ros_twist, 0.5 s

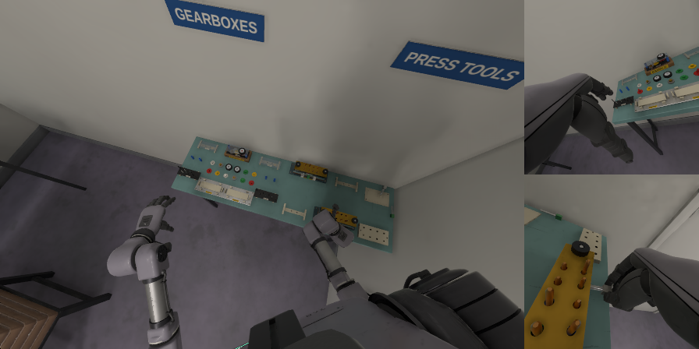R 126 -384 37, 1 -18 -98, -83 -55 10, 1, tips 14 38 124, 22 59 126, 5 49 122, -12 43 56, -28 40 51. L 434 278 231, 21 -9 -97, -94 24 -22, 96, tips 15 12 123, 26 -105 124, 5 -106 125, -16 -106 122, -40 -102 103. Base. Camera 212 -19 932, 34 -12 -93, -35 -94 0

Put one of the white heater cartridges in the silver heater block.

right_twist: {linear: {x: 0.052, y: -0.038, z: 0.003}, angular: {x: -0.08, y: -0.11, z: 0.00}}
right_gripper: {position: 0.000}
right_thumb: {thumb_x: 0.000, thumb_y: 0.000, thumb_z: 0.000}
right_index: {index_x: 0.000, index_y: 0.000, index_z: 0.000}
right_middle: {middle_x: 0.000, middle_y: 0.000, middle_z: 0.000}
right_ring: {ring_x: 0.000, ring_y: 0.000, ring_z: 0.000}
right_little: {little_x: 0.000, little_y: 0.000, little_z: 0.000}
left_twist: {linear: {x: 0.000, y: 0.000, z: 0.000}, angular: {x: 0.00, y: 0.00, z: 0.00}}
left_gripper: {position: 0.096}
left_thumb: {thumb_x: 0.000, thumb_y: 0.000, thumb_z: 0.000}
left_index: {index_x: 0.000, index_y: 0.000, index_z: 0.000}
left_middle: {middle_x: 0.000, middle_y: 0.000, middle_z: 0.000}
left_ring: {ring_x: 0.000, ring_y: 0.000, ring_z: 0.000}
left_little: {little_x: 0.000, little_y: 0.000, little_z: 0.000}
cmd_vel: {linear: {x: 0.000, y: 0.000}, angular: {z: 0.000}}
